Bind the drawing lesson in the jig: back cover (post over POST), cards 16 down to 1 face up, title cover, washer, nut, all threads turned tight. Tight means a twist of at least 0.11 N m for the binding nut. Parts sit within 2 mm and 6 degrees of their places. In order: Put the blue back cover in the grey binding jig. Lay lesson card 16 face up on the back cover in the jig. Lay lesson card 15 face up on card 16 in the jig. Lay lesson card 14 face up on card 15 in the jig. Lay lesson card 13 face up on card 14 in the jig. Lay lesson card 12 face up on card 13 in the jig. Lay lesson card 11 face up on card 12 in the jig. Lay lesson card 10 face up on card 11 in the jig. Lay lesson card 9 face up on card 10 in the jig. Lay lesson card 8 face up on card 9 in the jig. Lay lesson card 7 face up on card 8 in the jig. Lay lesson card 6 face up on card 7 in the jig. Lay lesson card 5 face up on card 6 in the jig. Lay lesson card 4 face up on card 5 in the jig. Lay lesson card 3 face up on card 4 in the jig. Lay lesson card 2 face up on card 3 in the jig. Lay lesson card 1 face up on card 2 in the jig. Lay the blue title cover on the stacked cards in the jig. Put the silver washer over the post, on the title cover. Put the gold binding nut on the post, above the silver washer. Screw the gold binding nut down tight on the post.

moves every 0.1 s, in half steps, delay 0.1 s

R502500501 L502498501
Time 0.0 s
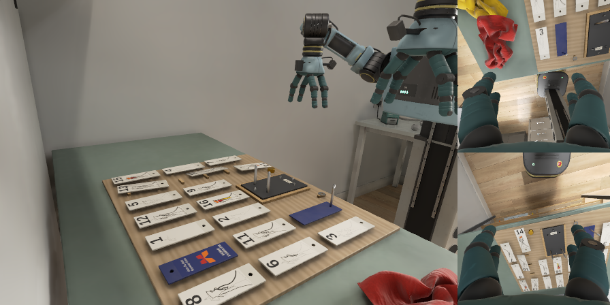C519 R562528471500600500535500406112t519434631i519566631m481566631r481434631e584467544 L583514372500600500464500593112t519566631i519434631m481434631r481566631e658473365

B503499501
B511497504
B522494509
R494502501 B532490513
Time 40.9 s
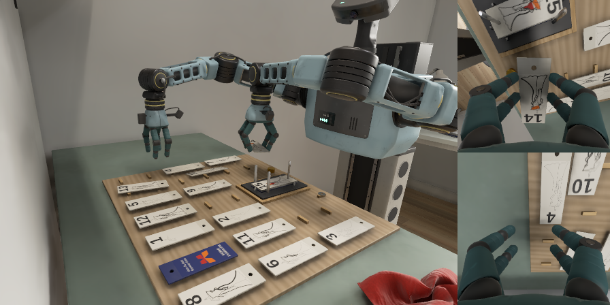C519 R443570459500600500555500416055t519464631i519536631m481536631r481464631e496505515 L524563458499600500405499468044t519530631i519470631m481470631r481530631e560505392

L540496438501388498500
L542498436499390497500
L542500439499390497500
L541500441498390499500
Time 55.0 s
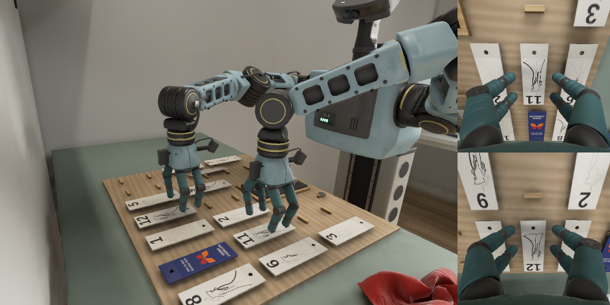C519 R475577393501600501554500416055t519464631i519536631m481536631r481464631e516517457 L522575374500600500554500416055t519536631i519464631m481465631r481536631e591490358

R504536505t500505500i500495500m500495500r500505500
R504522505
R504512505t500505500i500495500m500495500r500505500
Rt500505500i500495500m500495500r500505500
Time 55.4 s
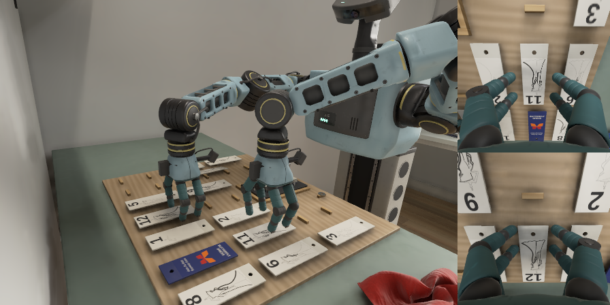C519 R475583393501600501554500416049t519468631i519533631m481533631r481467631e516520457 L522575374500600500554500416055t519536631i519464631m481465631r481536631e591490358

Rt500501500i500498500m500498500r500502500
Rt500504500i500493499m500493499r500507499
Rt500505499i500491498m500491498r500509498
R502490504
R505476506e488490514
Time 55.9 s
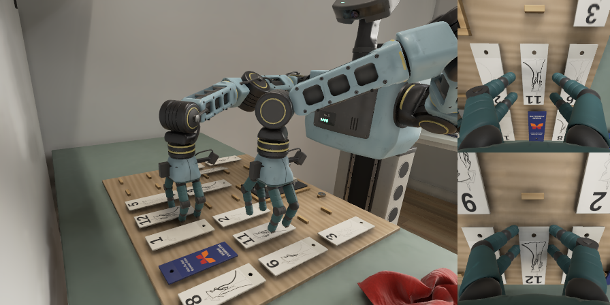C519 R475584393501600501554500416044t519470631i519530631m481530631r481470631e516520457 L522575374500600500554500416055t519536631i519464631m481465631r481536631e591490358

R519456515e466454539
R537440528499500502500e448422568
R566436545
R593442562
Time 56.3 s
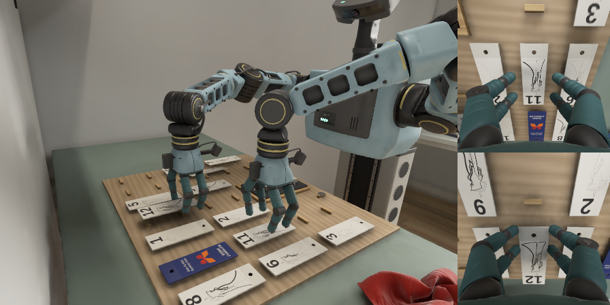C519 R478578395501600501554500416044t519470631i519530631m481530631r481470631e512515462 L521575374500600500554500416055t519536631i519464631m481465631r481536631e591490358

R611450574
R620454580
R621458581
R621460581e504426576
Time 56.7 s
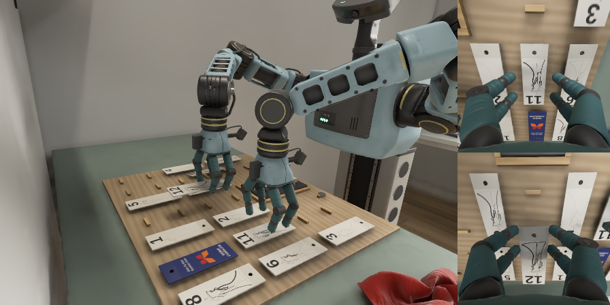C519 R494570405500600500554500416044t519470631i519530631m481530631r481470631e505499477 L522575374500600500554500416055t519536631i519464631m481465631r481536631e591490358

R621462581501500498500e511430568
R621464581e517434563
R623470582
R623480582
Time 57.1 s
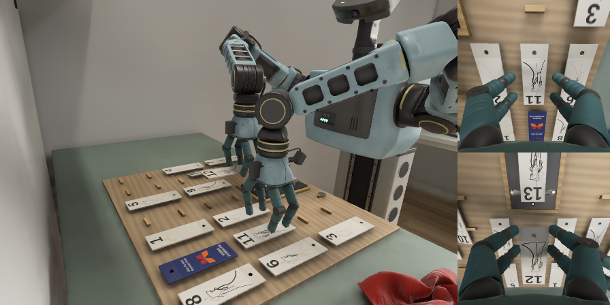C519 R512564417499600499555500416044t519470631i519530631m481530631r481470631e506487489 L522575374500600500554500416055t519536631i519464631m481465631r481536631e591490358

R625490584
R623496582
R616498575501500498500e548440526
R603500569e571424517
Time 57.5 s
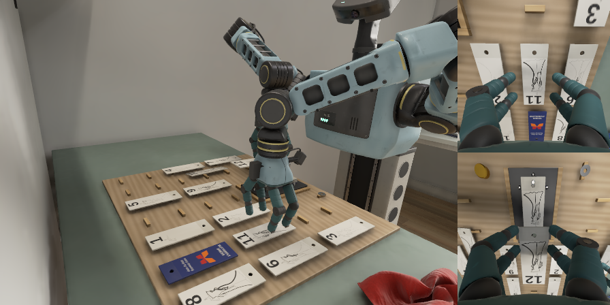C519 R531562429499600499555500416044t519470631i519530631m481530631r481470631e509480497 L521575374500600500554500416055t519536631i519464631m481465631r481536631e591490358

R579500555e574428510
R558502540e557448505
R532506524e534472499
R515510513e519488494
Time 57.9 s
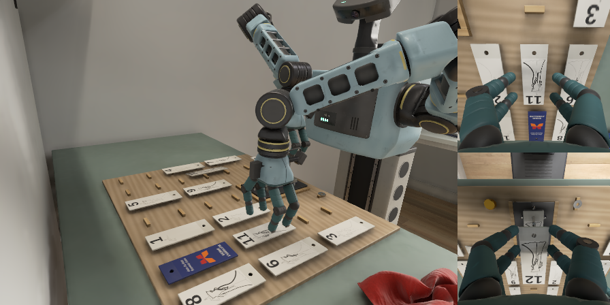C519 R543562437499600499555500416044t519470631i519530631m481530631r481470631e519469499 L522575374500600500554500416055t519536631i519464631m481465631r481536631e590490358

R505512506e508496491
R503512502e504498491
hold
hold
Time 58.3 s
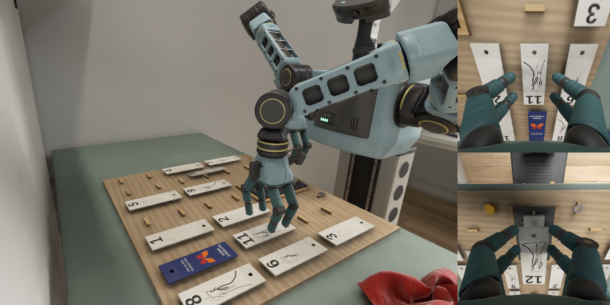C519 R544564438500600500555500416044t519470631i519530631m481530631r481470631e522467499 L521575374500600500554500416055t519536631i519464631m481465631r481536631e590490358

hold
hold
R502502501 L502506501
R502504501 L502516501e497520491
R502508501 L502532501e496532485
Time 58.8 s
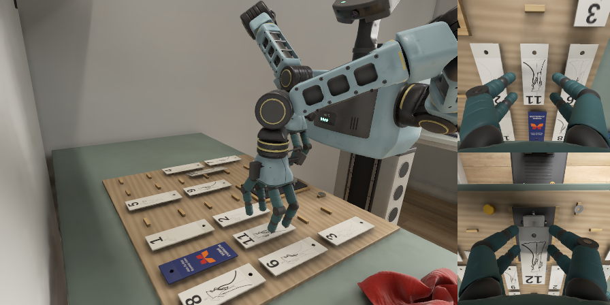C519 R544564438500600500555500416044t519470631i519530631m481530631r481470631e522467498 L522575374500600500554500416055t519536631i519464631m481465631r481536631e590490358

R500512500500498500500 L502542501e494544481
R500516500 L502542501e493542483
R501516503 L502534501e496536485
R501512503 L502520501
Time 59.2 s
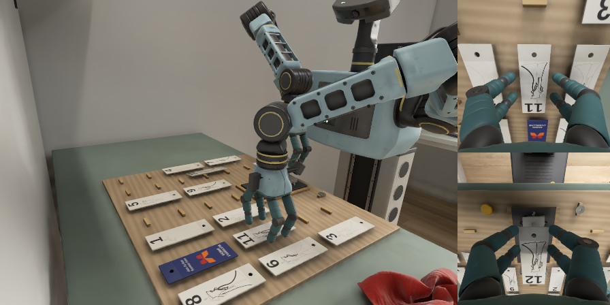C519 R544566438500600500555500417044t519470631i519530631m481530631r481470631e522468497 L522581374500600500554500416055t519536631i519464631m481465631r481536631e590495356

L502510501
hold
hold
hold
R502508501e510494490
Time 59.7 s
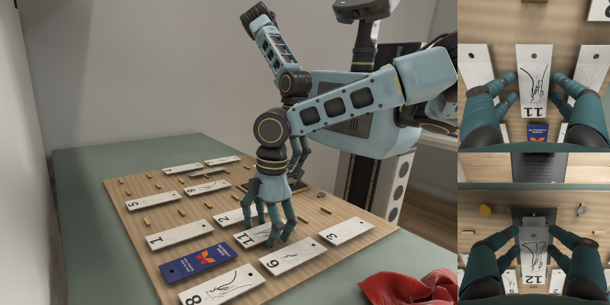C519 R544568438500600500555500417044t519470631i519530631m481530631r481470631e522468496 L522583373500600500554500416055t519536631i519464631m481465631r481536631e589498355

R502520501e514494480
R502538501e521494466
R502552501e522498454 Lt500495500i500505500m500505500r500495500
R502554501e522500454 L501500503
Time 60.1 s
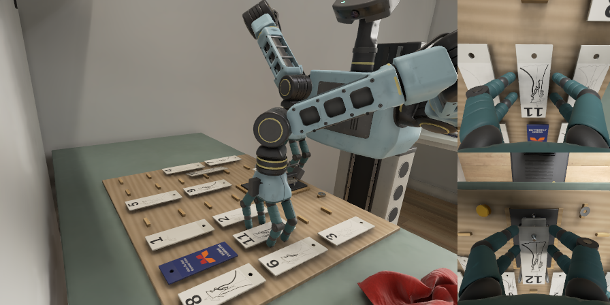C519 R544571438500600500555500417044t519470631i519530631m481530631r481470631e524467494 L522583374500600500554500416055t519536631i519465631m481465631r481536631e589498355

R502544501t500504499i500495499m500494499r500506499e517502461 L501502503t500495500i500505500m500505500r500495500
R501528503t500501500i500498500m500498500r500502500 Lt500495500i500505500m500505500r500495500
R502516504t500499500i500501500m500501500r500499500 Lt500499500i500502500m500502500r500498500
Rt500497500i500503500m500503500r500497500 Lt500496499i500508499m500507499r500493499
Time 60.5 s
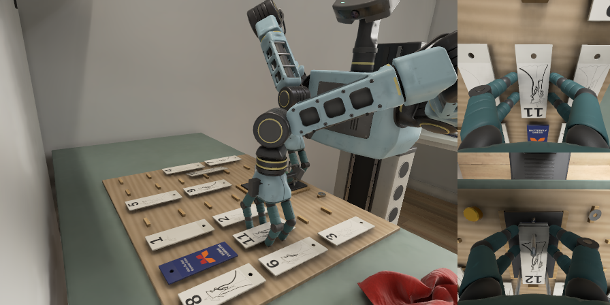C519 R544578438500600500555500417045t519470631i519531631m481530631r481469631e527467487 L521584374500600500554500416046t519530631i519469631m481469631r481531631e589498355

R502502501t500495500i500505500m500505500r500495500 L502498501t500495499i500509498m500509498r500492498
R502488501 L502488501
R500470500t500497500 L502474504
R501440503498502499500 L505452521m500507499
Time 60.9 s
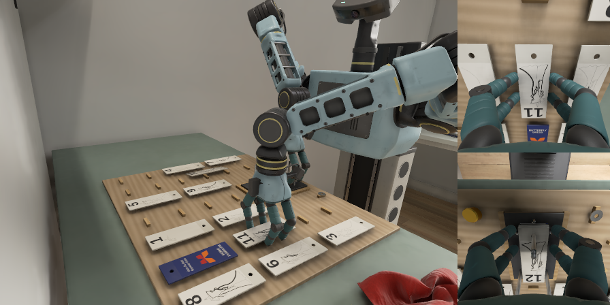C519 R544578438500600500555500417054t519465631i519535631m481535631r481465631e527467487 L522583374500600500554500416044t519530631i519470631m481470631r481530631e589498355

R494416505497502498500t500499500 L512432542r500492499
R462412510495500497500 L519426574
R423428520495500497500 L526426603
R385454525495500497500 L530430623
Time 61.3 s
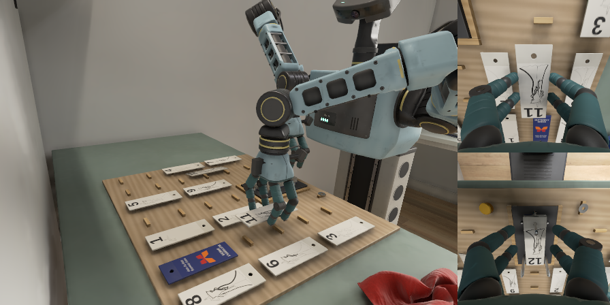C519 R542566439501600498555498416056t519464631i519536631m481535631r481464631e526465497 L523573380500600500554500416044t519530631i519470631m481470631r481530631e591493356

R364478532495500497500 L532434629
R354498533495500497500e437554581 L533448635
R352514534494500498500e427576578 L535462639
R355534534e418598570 L539478644
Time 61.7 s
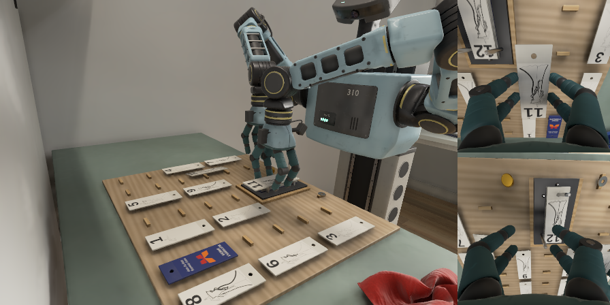C519 R521562442504600495555493417056t519464631i519536631m481535631r481464631e518470511 L528564400500600499554500416044t519530631i519470631m481470631r481530631e590486361

R364552532496502499500e421612562 L538488645e463466567
R383560529e433610548 L535496639503500499500e470452586
R405556525497502501500e449596538 L533500625e480440603
R436540519e467572526 L528500597e490446595
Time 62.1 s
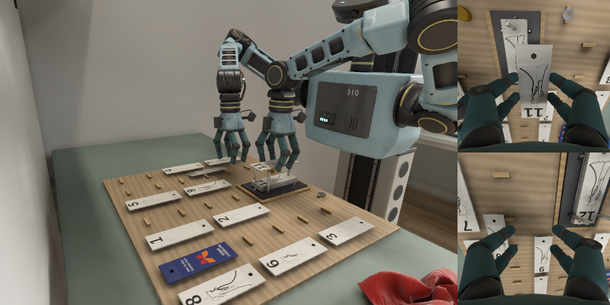C519 R501569446506600492555490417056t519464631i519536631m481535631r481464631e505485521 L533562422500600499554499416044t519530631i519470631m481470631r481530631e585480371

R460526512e480548518 L521500568e496460573
R481514506 L514506539e497480544
L507510517
L504514505
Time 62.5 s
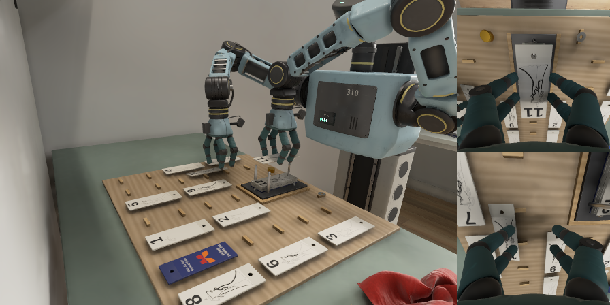C519 R494573449506599492554490417056t519464631i519536631m481535631r481464631e501495525 L536562433500600500554500416044t519530631i519470631m481470631r481530631e584472384

L503512502
hold
hold
hold
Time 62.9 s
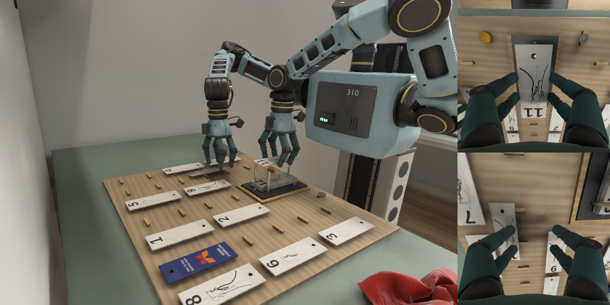C519 R494574449505600492554490417056t519464631i519536631m481535631r481464631e501495525 L536564433500600500554500416044t519530631i519470631m481470631r481530631e583472386

hold
hold
hold
R504498498 L502500497
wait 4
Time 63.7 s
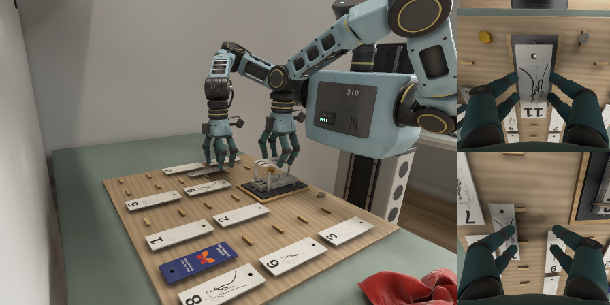C519 R494574448505600492554490417056t519464631i519536631m481535631r481464631e501495525 L536564433500600500554500416044t519530631i519470631m481470631r481530631e583472385

R501508498 L501502498e502496508
R502520497e491518496 L502504497e502494511
R502528497e489526495 L502508497e501492516
R502530497e488528496 L501512498e500494517
R503526499 L503516499e496494519
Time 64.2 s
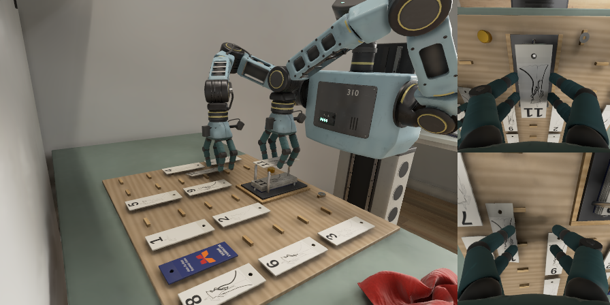C519 R494576448505600492554490417056t519464631i519536631m481535631r481464631e500497525 L536565433500600500554500416044t519530631i519470631m481470631r481530631e584472387

R503518499 L503518499e496496519
R503510499 L501514498
R503508499
hold
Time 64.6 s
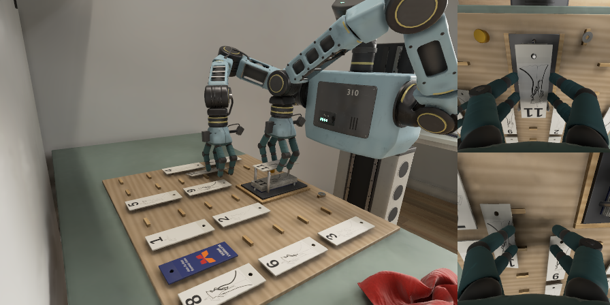C519 R494580448505599492554490417056t519464631i519536631m481535631r481464631e499499524 L536568433500600500554500416044t519530631i519470631m481470631r481530631e584471390

R503504499
hold
hold
R504502498r500499500 L503508499
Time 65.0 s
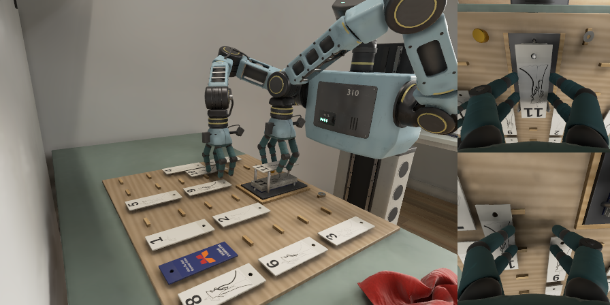C519 R494580448505600492554490417056t519464631i519536631m481535631r481464631e499500524 L535568433500600500554500416044t519530631i519470631m481470631r481530631e583471390

R505502496 L504518498e494498515
R507502493 L504536498e489500526
R509502487 L503548499
R512502482 L503548499
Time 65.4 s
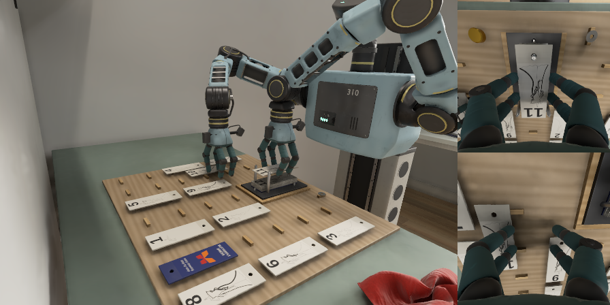C519 R494580447505600492554491417056t519463631i519536631m481535631r481463631e499499523 L536571432500600500554500416044t519530631i519470631m481470631r481530631e583471392

R515502479 L503540499t500497499i500506499m500506499r500495499
R516502477r500501500 L501526498t500499500i500502500m500502500r500498500
R515500479 L503514499t500501500i500499500m500499500r500501500
R514498483 Lt500503500i500497500m500497500r500503500
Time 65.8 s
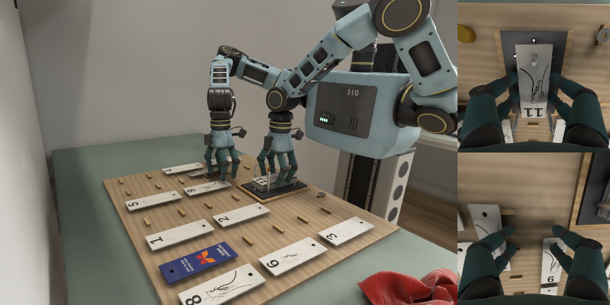C519 R496581444505600492554490417056t519464631i519536631m481535631r481463631e498499520 L535578432500600500554500416045t519531631i519469631m481470631r481531631e580472395

R512498486 L503500499t500505500i500495500m500495500r500505500
R508498491 L503488499
R506498495 L503470499
R505494496 L501440498
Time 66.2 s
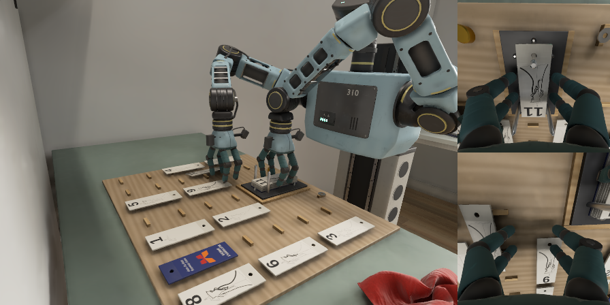C519 R498581442505600492554490417056t519464631i519536631m481535631r481463631e498499518 L536577432500600500554500416054t519535631i519465631m481465631r481535631e580472395

R504488498 L500414490
R502478501502500501500 L488414458
R498474506503500502500 L475432420
R482472522507500505500 L464458387
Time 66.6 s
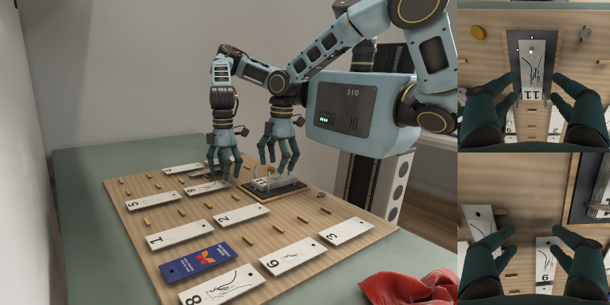C519 R498579442505600492554490417056t519464631i519536631m481535631r481463631e498498518 L535566430500600500554500416055t519535631i519464631m481465631r481536631e585469391

R466476539511500505500 L457480366
R456482550513500506500 L454496356
R456488553513500506500 L453506353
R467492541508500506500e502512526 L451516352497500501500
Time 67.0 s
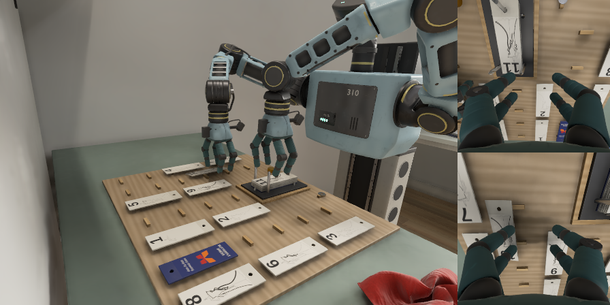C519 R493575448502600497554496416056t519464631i519536631m481535631r481463631e499497522 L527562410500600501554501416055t519536631i519464631m481465631r481536631e589471380

R481496528e499518519 L451522352e492560427
R490498515503500502500e498516511 L451526352e492580417
L451528352e490596413
L453530351e490602423
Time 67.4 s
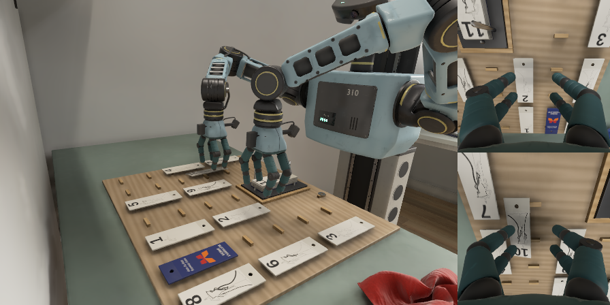C519 R489575452500600499555499416056t519464631i519536631m481535631r481463631e499499525 L520565387500600501554501416055t519536631i519464631m481465631r481536631e588479369

L454530349e487602438
L453530351e481594458
L454530352e472584478
L453530353
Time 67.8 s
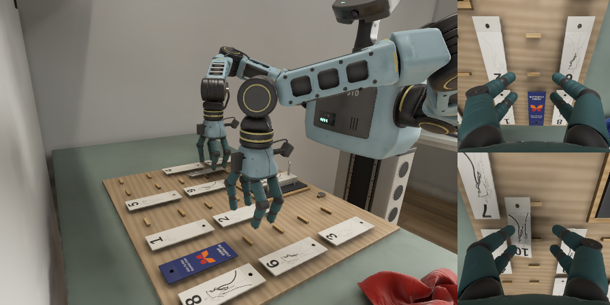C519 R489575452500600500555500416056t519464631i519536631m481535631r481463631e499500526 L512569364500600501554501416055t519536631i519464631m481465631r481536631e587494358

L454528359
L460524378
L467520400
L477514431
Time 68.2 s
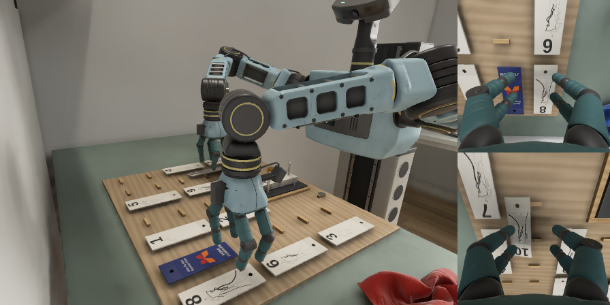C519 R489575452500600500555500416056t519464631i519536631m481535631r481463631e499499526 L505573343500600501554501416055t519536631i519464631m481465631r481536631e580506359

L486508457
hold
hold
hold
